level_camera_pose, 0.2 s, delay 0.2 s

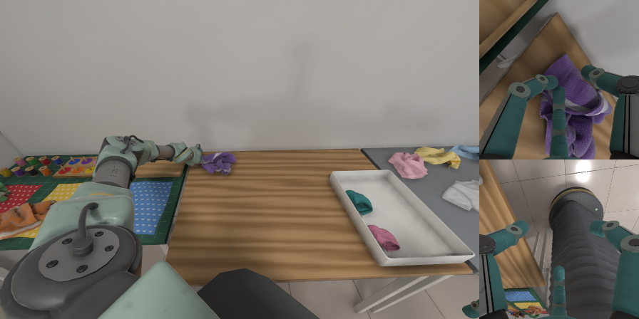R 419 443 37, -18 98 0, -56 -10 -82, 89, tips 0 -53 147, 46 26 146, -46 26 147. L -222 620 768, 13 70 70, 12 -71 69, 25, tips 0 42 146, 9 -5 147, -8 -5 146. Base. Head 37 39. Camera 1443, 0 63 77, 100 0 0
R605611259482598500444490418089t500500500i500500500m500500500 L444655442513570570512429569025t500500500i500500500m500500500 B500500500 E500500

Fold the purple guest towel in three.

R605611259482598500444490418090i500501500m500501500 L445658445512571570512429570025
